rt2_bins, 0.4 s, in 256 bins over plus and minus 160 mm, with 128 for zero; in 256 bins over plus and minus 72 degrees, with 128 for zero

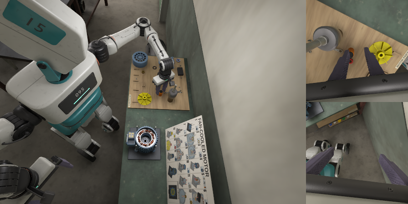R 309 -315 357, 0 0 -100, 0 -100 0, 128. L 386 375 116, 2 -2 -100, -43 -90 1, 41. Base. Camera 556 -174 1019, -17 44 -88, 85 51 9

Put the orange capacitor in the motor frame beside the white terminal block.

0 128 128 128 128 128 128 0 127 151 114 130 130 145 173 128 128 128
